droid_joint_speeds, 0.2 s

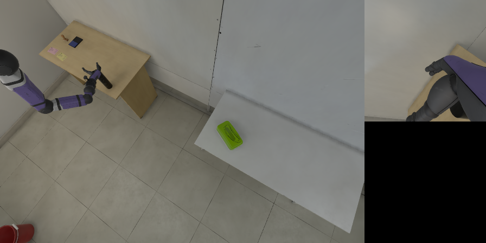R joints 118 -23 92 -62 3 90, 146 -337 385, 93 -35 10, -30 -90 -32, 93, tips 15 -10 122, 24 103 119, 6 105 123, -9 31 78, -19 32 70. Torso joints 576. Base. Camera -1037 -20 1440, 25 -25 -94, -85 -52 -8

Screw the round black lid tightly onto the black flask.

[0.00, 0.01, -0.04, 0.00, 0.01, -0.02, 0.00, 0.000, 0.000, 0.000, 0.000, 0.000, 0.000, 0.000, 0.000, 0.000, 0.000, 0.000, 0.000, 0.000, 0.000, 0.000, -0.096, 0.000, 0.000, 0.00]
